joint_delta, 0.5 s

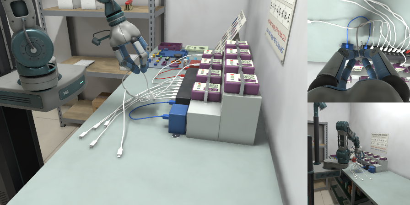R joints 50 -91 -15 137 14 38 -25, 447 26 985, 37 7 -93, 52 81 27, 16, tips 0 -9 157, 13 0 159, 0 27 158, -26 0 157. Torso joints 572. Base. Camera 743 -795 1276, -26 86 -44, 96 28 -1

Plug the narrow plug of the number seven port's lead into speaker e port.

R479460486518634561710499t500500500i495500497m500500500r500500500
